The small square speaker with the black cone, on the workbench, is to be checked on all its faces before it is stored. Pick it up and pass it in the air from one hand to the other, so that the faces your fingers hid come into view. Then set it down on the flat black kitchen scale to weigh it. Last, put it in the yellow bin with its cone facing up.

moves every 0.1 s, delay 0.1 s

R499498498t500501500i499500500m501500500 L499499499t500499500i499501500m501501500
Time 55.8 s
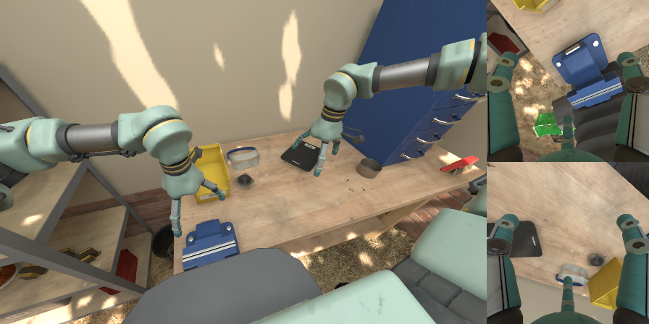C544 R562595356500600500404500472142t500418647i571541647m429541647e606511306 L464600312500600500596500528142t500582647i571459647m429459647e396542294

R501496496502497500500t500509500i492496500m508496500 L503499505501499499500t500491500i492505500m508505500
R503493492504493501500t500512500i490494500m510494500 L510498515501497498500t500488500i490506500m510506500
R506491489508488501500t500511500i491494500m509494500 L519498527502495496500t500489500i490505500m510506500
R508489486510485502500t500508499i491495499m509495499 L526498537503494495500t500492500i491505500m509505500
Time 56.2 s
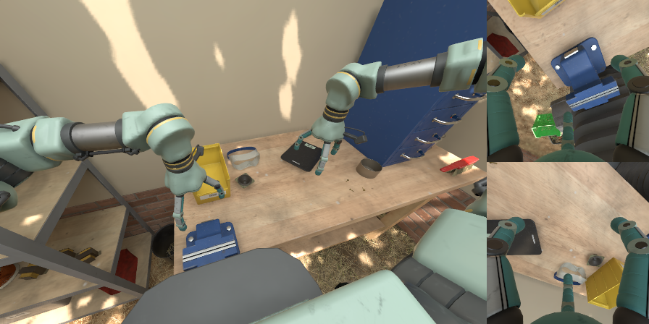C544 R563594355499600503405500467128t500428647i562536647m438536647e608511305 L466600315501600501595498530128t500572647i562464647m438464647e397542294

R508488487512481502500t500506500i492495500m508495500 L531499544504492494500t500494500i492505500m508505500
R507488488513479502500t500505500i497498500m503498500 L534500549504492493500t500495500i496502500m504502500
R505489490514477501500t500504500 L535503552504491492500t500495500i497502500m503502500
R503491491514477501500t500504501i488493500m512493500 L536505553505491492500t500500501i494504500m507504500
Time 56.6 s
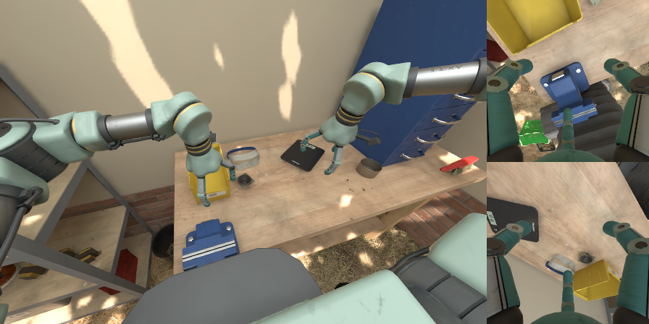C544 R566591352494598517415504447111t500436647i555532647m445532647e616513295 L477600331508600504592491538111t500564647i555468647m445469647e406544300

R501493492514478501500t500499500i498499500m502499500 L535509552505490492500t500489501i479512499m522512499
R499494493513478501500t500503500i495497500m505497500 L535512551505490492500t500499500i499500500m501500500
R498495494513479501500t500501499i504502499m496502499 L534519550505491492500t500487499i489506500m510506500
R498495495512479501500 L533525548505491492500t500504499i510494500m489494500
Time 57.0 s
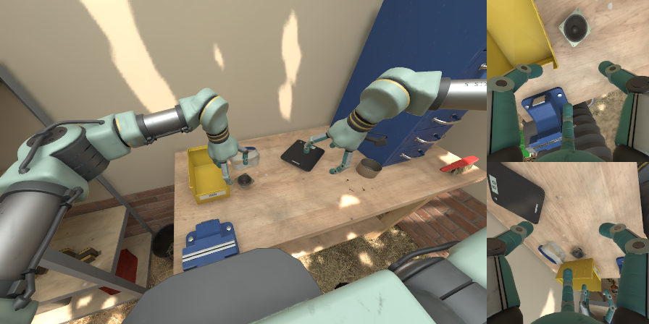C544 R566588350487594530432514428102t500439647i550529647m450529647e625519287 L490604350517598510585480548091t500558648i544474647m456474647e419550305

R499496495512480501500 L529534543505491492500
R500496495511480501500e517537486 L524543538505491492500
R500496495511482500500e516542488 L517548528504492494500
R499496495510483500500e512538490 L509547518503495496500
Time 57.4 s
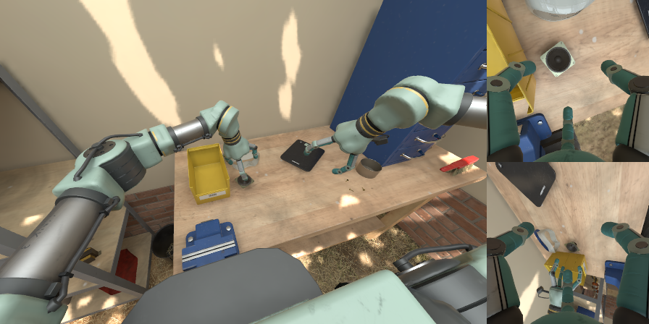C544 R565587349477589539452524416105t500439646i553530646m447530646e631530281 L500616366524596517578470556104t500561647i551470647m448470647e432560308

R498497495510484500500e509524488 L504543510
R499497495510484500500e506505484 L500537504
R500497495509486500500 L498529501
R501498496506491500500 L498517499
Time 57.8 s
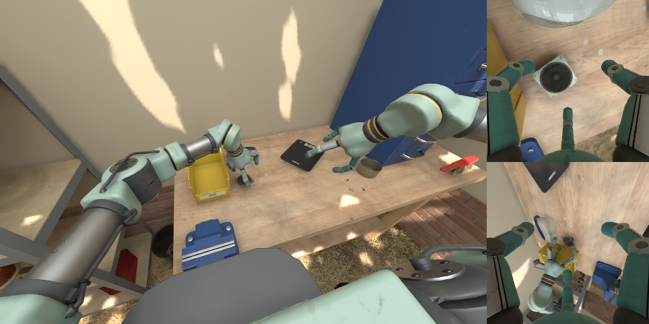C544 R565586348468584544469535412105t500439646i553530646m447530646e635539276 L502631370526595519575468558105t500561647i552470647m448470647e437571307

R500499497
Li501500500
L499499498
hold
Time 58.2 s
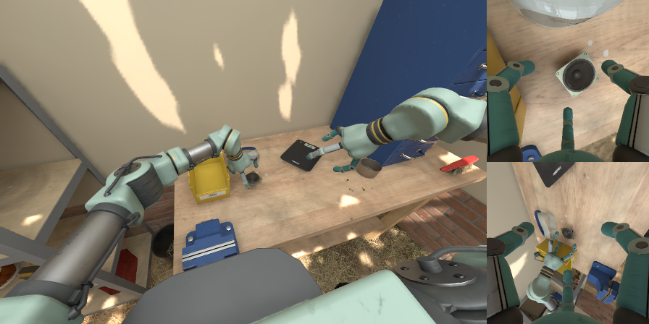C544 R565586348466582545474538411105t500439646i553530646m447530646e636537272 L502635370526595520575467557105t500561647i552470647m448470647e438574307

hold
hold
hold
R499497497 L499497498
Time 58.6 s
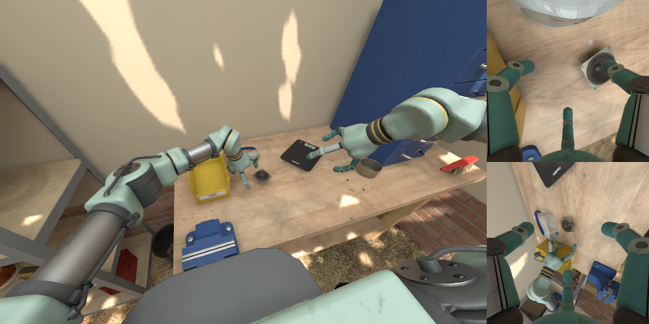C544 R565586348466582545474538411105t500439646i553530646m447530646e636537272 L502635370526595520575467557105t500561647i553470647m448470647e438574307

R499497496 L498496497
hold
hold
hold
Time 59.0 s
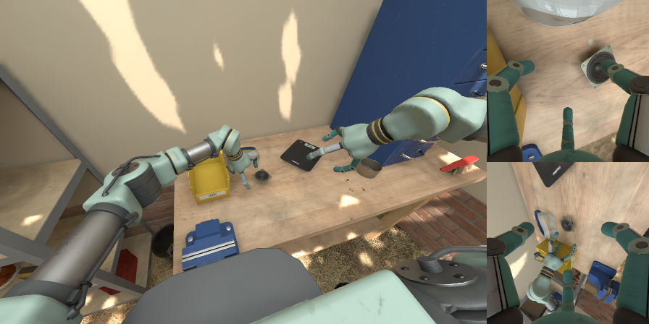C544 R565586348466582545474538411105t500439646i553530646m447530646e636536272 L501634369526595520575467557105t500561647i553470647m448470647e437573307

hold
R500498498504495501500 L507497501502499498500
R500498498508490501500 L516495503503499497500
R500498497511486501500 L527494506505499494500
R499498497511486500500 L534494508506499493500
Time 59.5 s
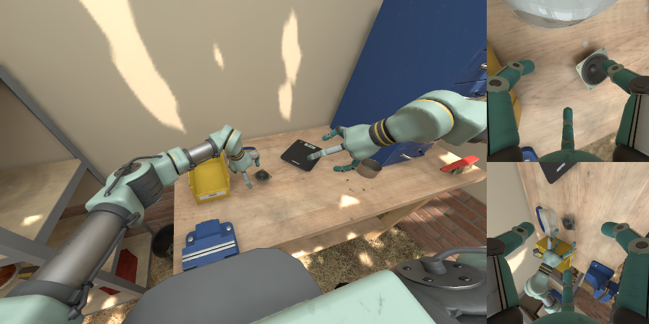C544 R565586347462580547480543412105t500439646i553530646m447530646e636535270 L505633370528594522574465557105t500561647i553470647m448470647e438574306

R498499497512486500500 L539497510507499492500e531513497
R497500498512486500500 L539500510506499492500
R496502499512486500500 L531501508505499493500
R495502499511487500500 L522502505504499495500
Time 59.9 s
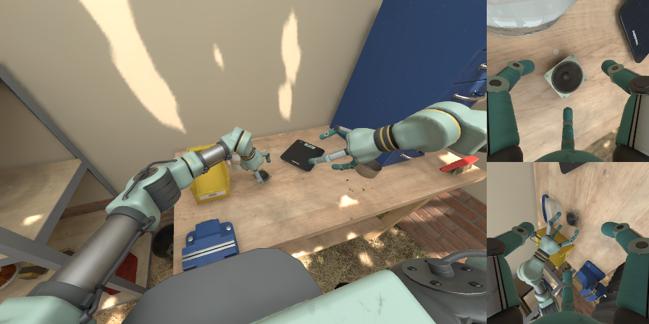C544 R564586347453573551495555417105t500439646i553530646m447530646e636532265 L518633375536589528569454555105t500561647i553470647m448470647e447577306

R495501499508491500500 L511500502503499497500
hold
L500498499
hold
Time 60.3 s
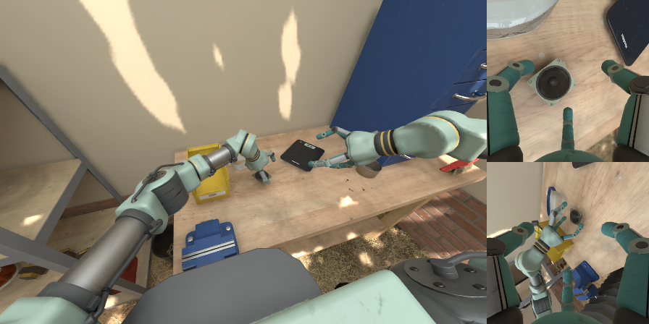C544 R562587348448568552503562422105t500439646i553530646m447530646e637532263 L522634376539587531567450554105t500561647i553470647m448470647e451579305

hold
R496500499505496500500t500506500i495498500m505498500 L499506498t500495500i497501500m503502500
R492502499509491500500t500514500i489494500m511494500 L499514498t500488500i490505500m510506500
R487504500512487500500i489494500m511494500 L499520498t500488500
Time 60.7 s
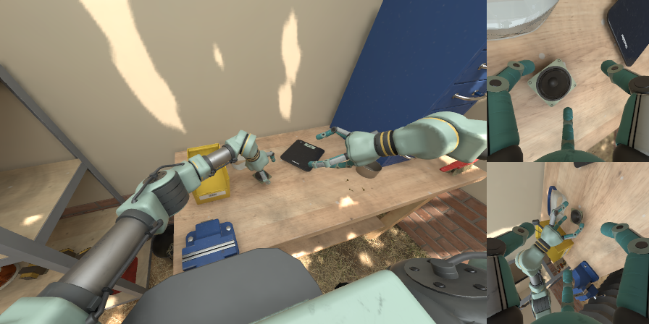C544 R562587348447567552505564423100t500442646i551529646m449529646e637533263 L523635376539587532567450554102t500559647i551470647m449471647e452579305

R484506500513486500500i489494500m511494500 L499519498i490506500m510506500
R480507501514486500500i489494500m511494500 L499515498t500496500i490506500m510506500
R476507501515486500500t500502500i490494500m510494500 L499510498t500497500i490506500m510506500
R472507501516486500500t500510500i495497500m505497500 L499505498t500493500i490506500m511506500
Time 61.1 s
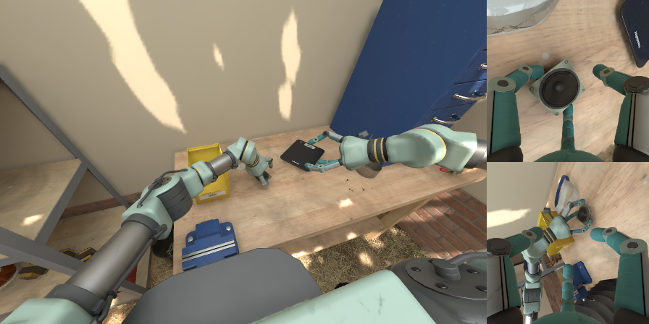C544 R556589348438558552517575436073t500453646i537522646m463522646e637536265 L522642376539587531567450555076t500548647i539477647m461478647e453583304

R468507500516485500500t500512500i496498500m504498500 Lt500489500i489506500m511506500
R463507500517485500500t500501500i497498500m503498500 L499500498t500488500i490506500m505503500
R459506499517484500500t500502499i491495498m509495498 Lt500487500i500500499m501500500
R457505498517485500500t500501500i499500500m501500500 Lt500499499i498502499m503502499
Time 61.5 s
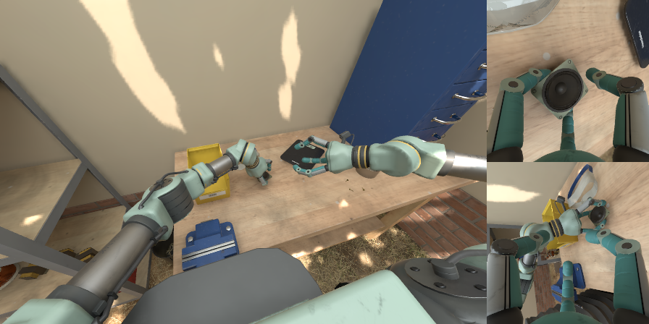C544 R545592349429548551527586456059t500460646i532518646m468518646e637544271 L522643376539587532567450554052t500536647i528484647m471484647e454584304

R457503497517485500500t500507499i497498499m503498499 L499499498t500499498i494503497m508505497
R463501495514487500500t500502500i503501501m497501501 Lt500498498i489506497m512507496
R470500495511490500500i499499500m501499500 L499499498
R482499495507494500500t500500501i502501501m498501501 Lt500494499i489506497m512505497
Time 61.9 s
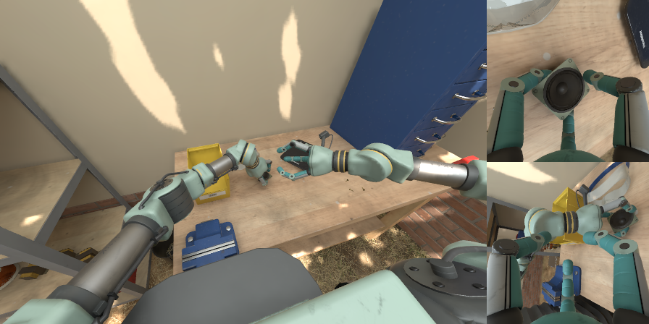C544 R531593349420539546533592478053t500464646i529517646m471517646e634555280 L522644376539587531567450555045t500532645i527486646m474487646e454584303

hold
L499499498
hold
R498499498
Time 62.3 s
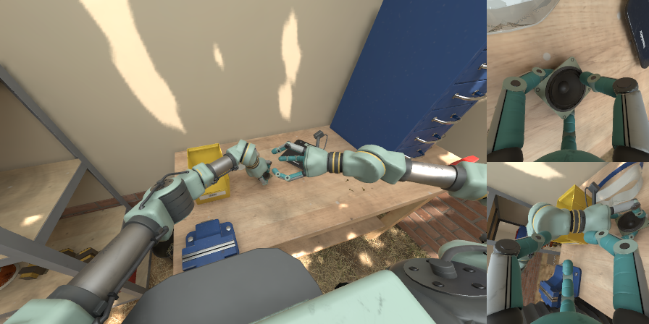C544 R528593348418537544533593484054t500465647i531518646m469518646e633558283 L523644376539587532567450554040t500528645i527489646m475489646e454584303

Li489502497
L499499498
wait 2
L499498498
L498492497
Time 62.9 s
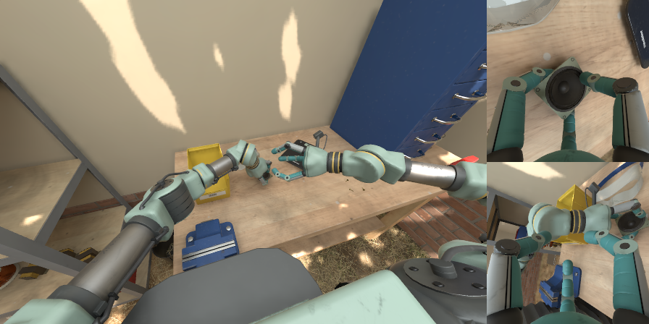C544 R528593348418537544533593484055t500465647i531518646m469518646e633559283 L523644376539587532567450554040t500528645i527489646m475489646e455584303

L496485497
L492472496500498499500
R497499498 L487462495499494498500
R494501500 L479452494497488497500
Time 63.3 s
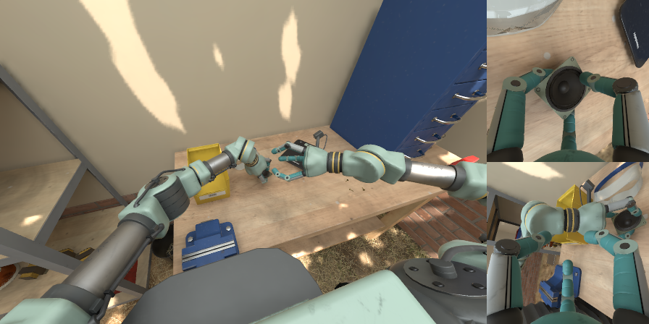C544 R528593348418537544533593484055t500465647i531518646m469518646e633559283 L521638376539586532566450555040t500528645i527489646m475489646e452583304

R488504503 L472447492496483495500
R479510508 L465446491495480494500
R470515513 L460449490495479493500
R464519517 L458456489496480493500e459487498
